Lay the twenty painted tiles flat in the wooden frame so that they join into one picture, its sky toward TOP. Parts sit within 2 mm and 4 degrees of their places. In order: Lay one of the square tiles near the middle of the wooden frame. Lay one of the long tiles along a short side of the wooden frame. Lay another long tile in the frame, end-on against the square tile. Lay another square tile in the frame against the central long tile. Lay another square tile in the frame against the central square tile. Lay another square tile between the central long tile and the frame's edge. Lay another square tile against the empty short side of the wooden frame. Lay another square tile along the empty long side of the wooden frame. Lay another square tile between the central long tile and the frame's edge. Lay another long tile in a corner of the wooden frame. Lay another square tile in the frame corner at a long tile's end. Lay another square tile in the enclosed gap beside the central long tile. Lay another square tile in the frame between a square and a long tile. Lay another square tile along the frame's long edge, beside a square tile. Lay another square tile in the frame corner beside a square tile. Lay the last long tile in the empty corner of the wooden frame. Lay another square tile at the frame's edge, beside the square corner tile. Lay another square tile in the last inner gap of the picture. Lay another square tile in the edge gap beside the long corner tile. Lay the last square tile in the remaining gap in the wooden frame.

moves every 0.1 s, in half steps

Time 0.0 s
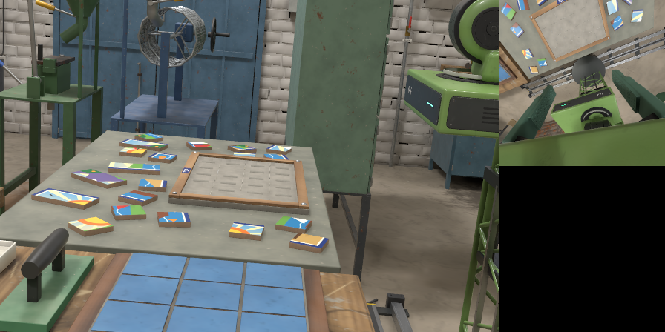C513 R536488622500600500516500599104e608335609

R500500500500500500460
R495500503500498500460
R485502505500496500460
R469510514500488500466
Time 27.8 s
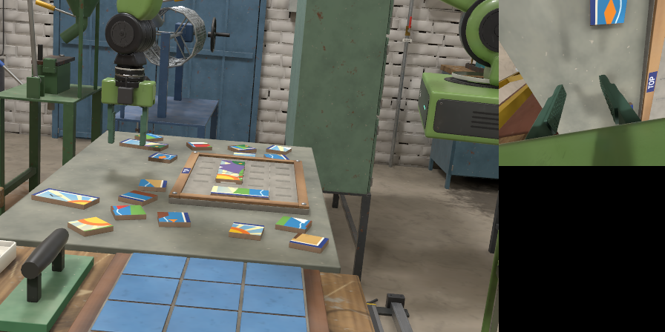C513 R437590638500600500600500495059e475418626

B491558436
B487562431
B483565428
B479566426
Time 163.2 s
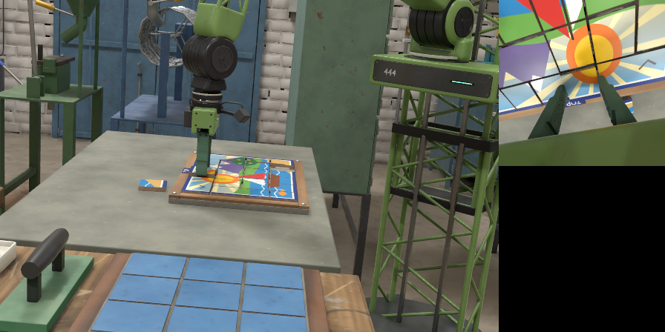C513 R480597615500600500496500400054e510425639

hold
R500502500
hold
hold
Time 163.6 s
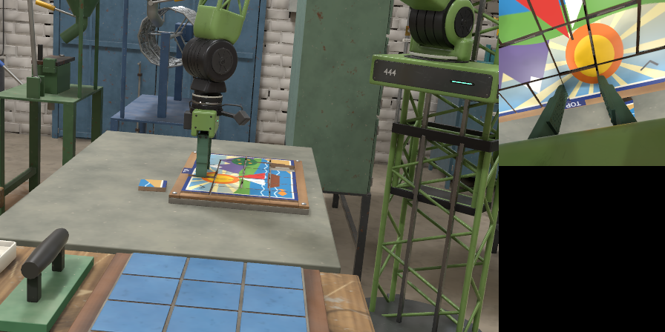C513 R480598615500600500496500400054e509425638

hold
R500500500500498500510
R500500500500498500506
R500500500
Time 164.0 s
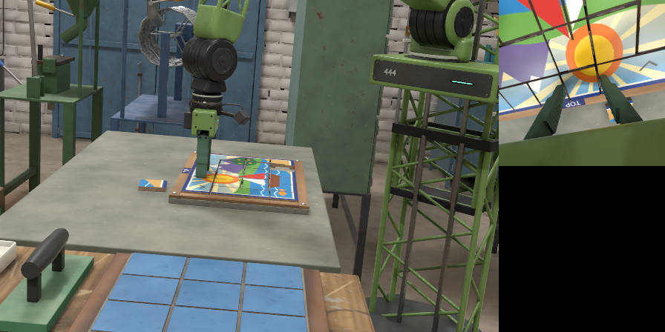C513 R480598615500600500497500400060e510425638

hold
hold
R500496500
R499490498
R494482496
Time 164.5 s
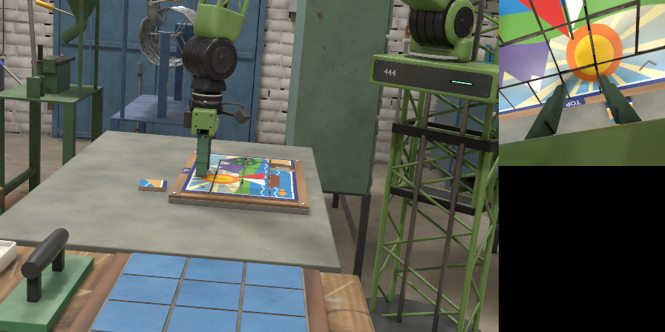C513 R480597615500600500497500400060e510425639

R485478492
R466480480500496500500
R447486467500494500500
R430498455500492500500
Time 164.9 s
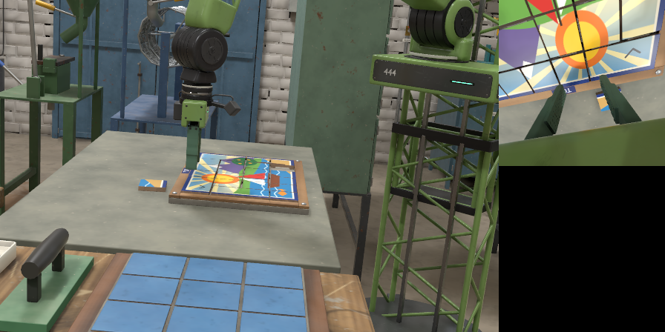C513 R473593611500600500499500400060e510424640

R424510452500492500500
R430516455500492500500
R444518465
R463516478499496503500
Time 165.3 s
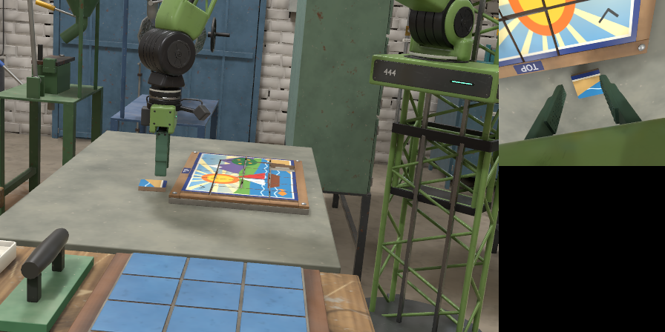C513 R459595601501600500504500400060e505433637

R480514490
R491506495
R499502498500500500500
hold
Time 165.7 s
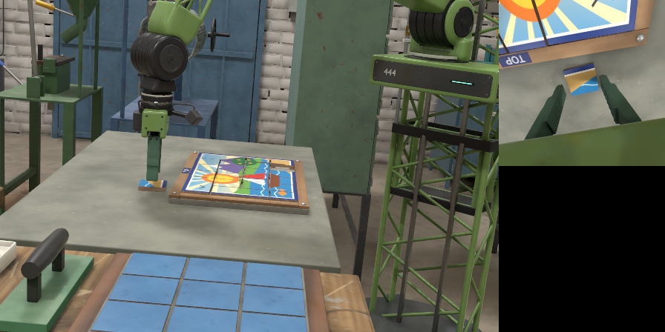C513 R456597600500600500506500400060e504436637

hold
hold
R500508500500500500508
R500514500
R500518500
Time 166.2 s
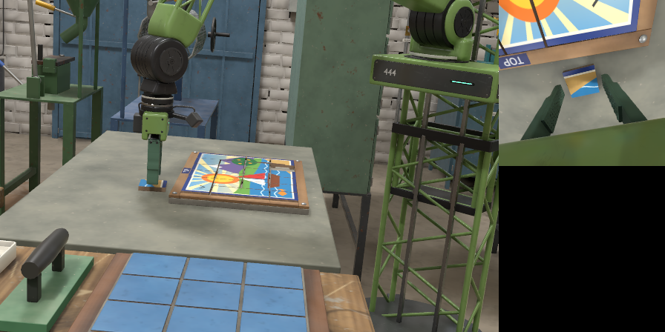C513 R456599600500600500506500400068e504437636

R500518500
R500514500
R500508500
R500502500
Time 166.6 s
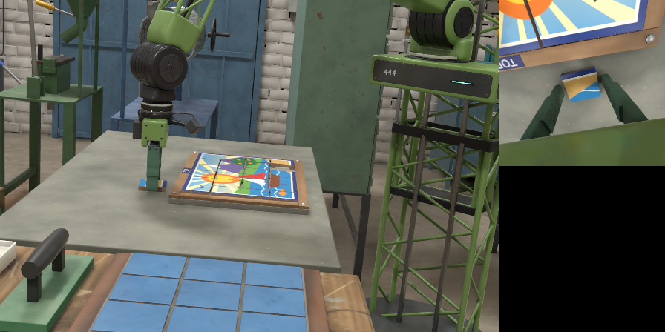C513 R456602600500600500506500400068e503439636

hold
hold
hold
R500500500500500500475
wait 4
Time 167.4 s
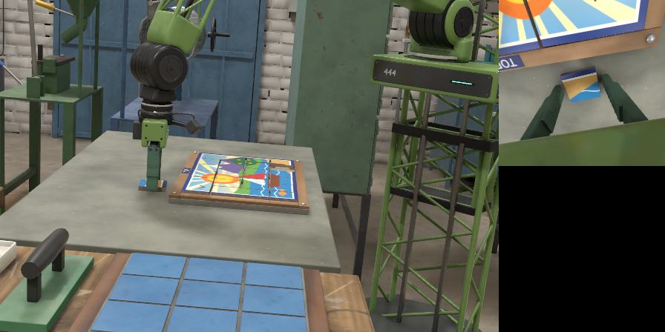C513 R456602600500600500506500400066e503440636

hold
hold
hold
R500494500
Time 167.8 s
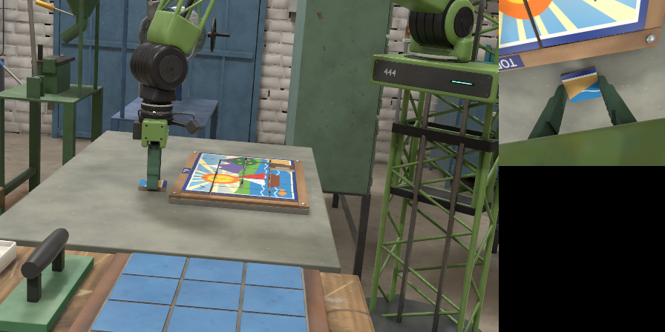C513 R456602600500600500506500400054e503440636

R500484500
R503472501
R506462504
R524460513
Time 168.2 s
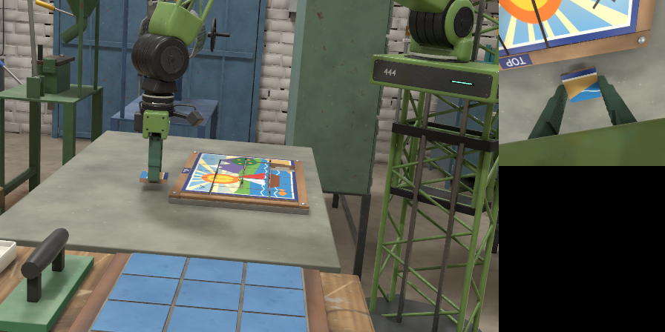C513 R457597600500600500506500400054e505435637

R549464530500502500500
R578474547500504500500
R600488561500504500500
R614498568502504499500
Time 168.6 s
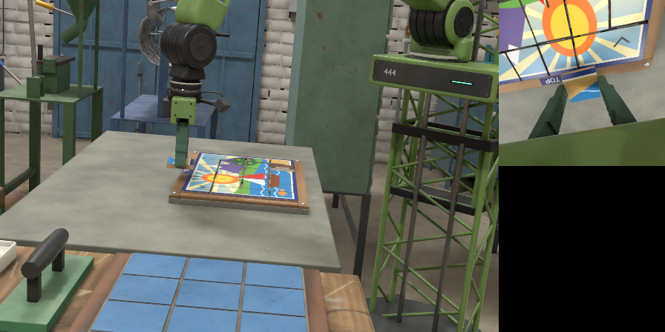C513 R472591610499600500504500400054e510423640

R620500572501504497500
R621500573501506497500
R619500574
R618502573502504499500
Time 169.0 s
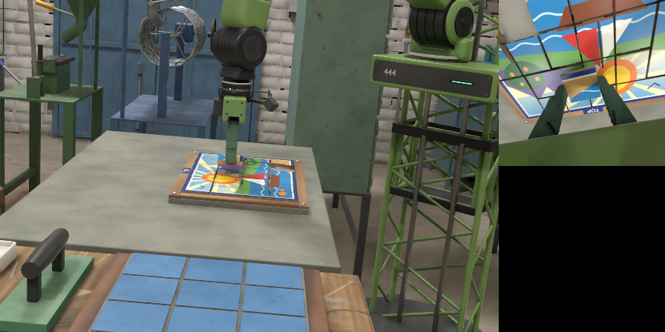C513 R498591626500600500500500400054e516415640

R615506570500506500500
R604510561
R586512552502502499500
R560512538501502497500
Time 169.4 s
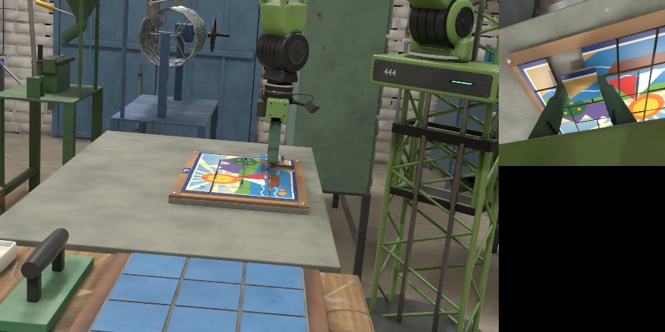C513 R520593639499600500497500400054e519414638

R534510521501502497500
R515506508
R505502502
hold
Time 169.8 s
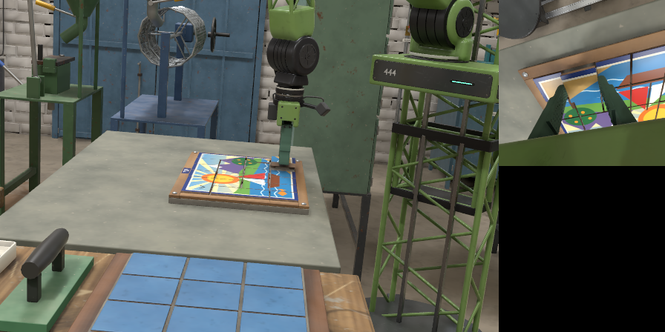C513 R525594642500600500496500400054e518416637

hold
R502506499
R502512499
R500514500
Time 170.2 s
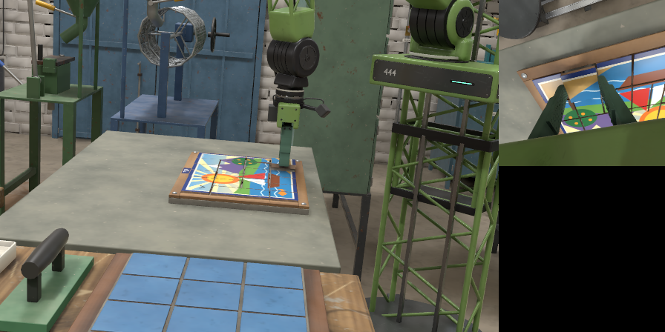C513 R525596642500600500496500400054e518417636

R500514500
R500510500
R500506500
R500502500
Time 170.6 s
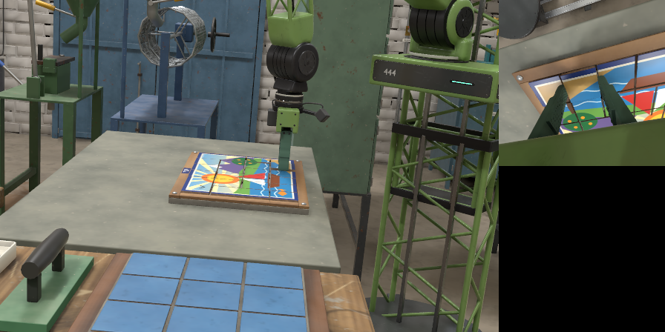C513 R525598642500600500496500400054e517420635

hold
hold
hold
R500500500500500500510
R500500500500500500506
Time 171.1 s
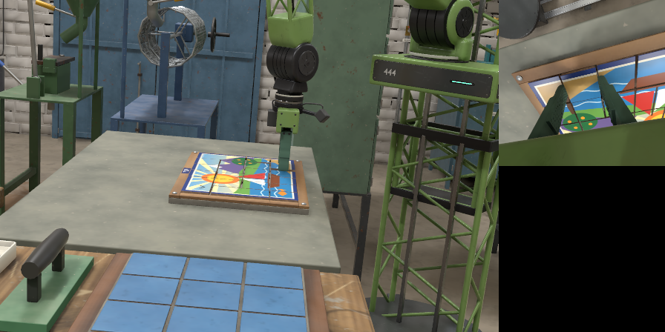C513 R525598642500600500496500400054e517420635

hold
hold
R500498500
R500494500
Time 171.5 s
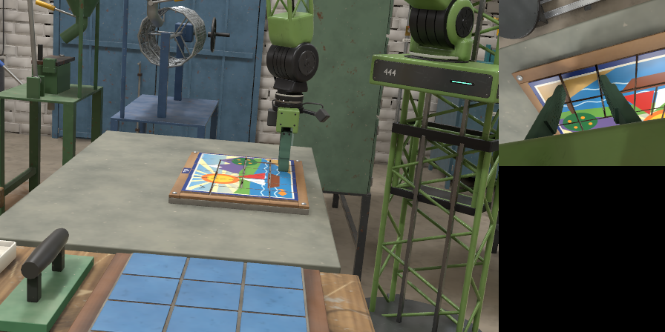C513 R525598642500600500496500400060e517419635

R503476501500502500500
R504454503500508500500
R508432507500526500500
R515416513500552500500
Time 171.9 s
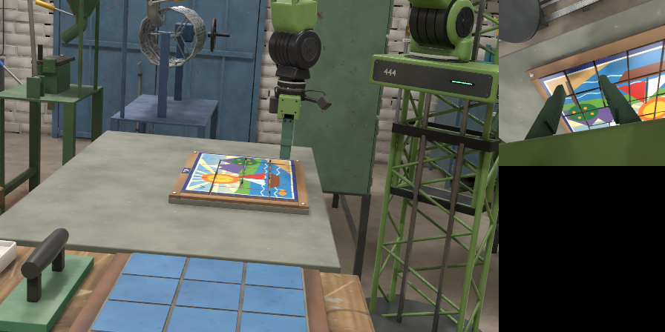C513 R526589643500600500487500401060e521410639

R522412518500570500500
R525418521500576500500
R525426521500578500500
R525432521500576500500
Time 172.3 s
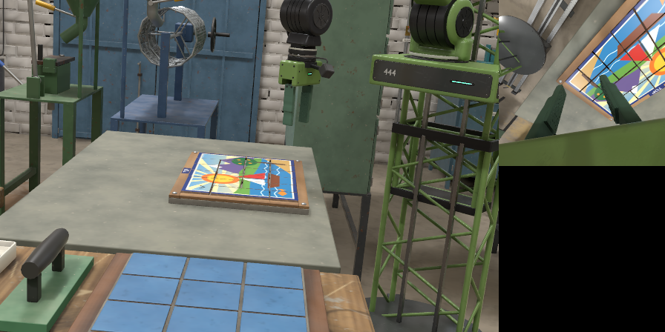C513 R531571647500600499437499423060e532392649

R523440520502568499500
R515458513502548499500
R508476507500528500500
R503490501500512500500
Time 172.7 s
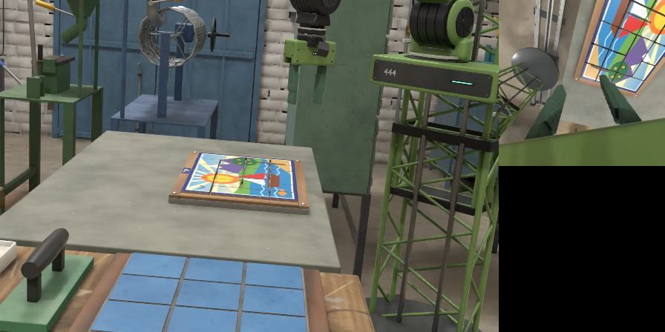C513 R535561651500600500413500452060e539382655

R500498500
hold
R500500500500500500500
hold
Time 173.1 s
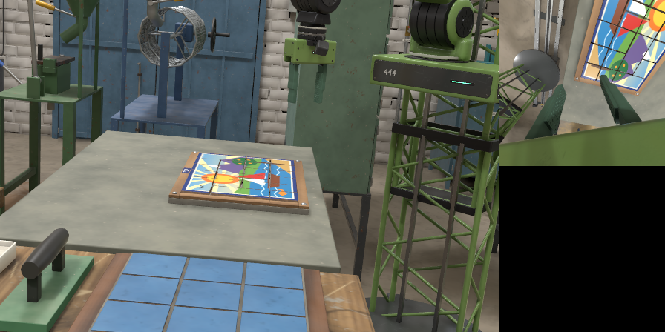C513 R535561651500600500412500453060e540382655

hold
hold
hold
hold
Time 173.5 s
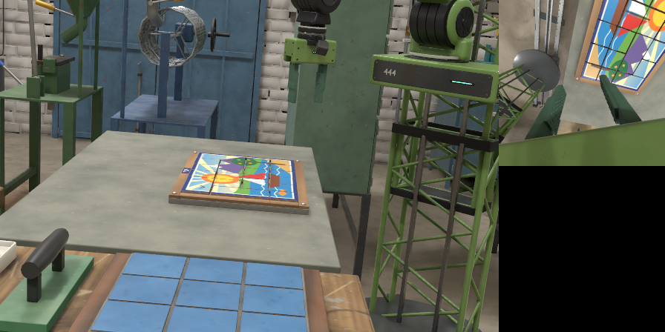C513 R535560651500600500412500453060e540382655

hold
hold
hold
hold
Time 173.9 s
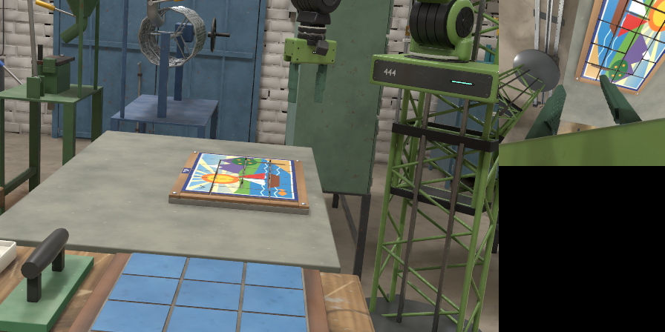C513 R535561650500600500412500453060e540382655

done
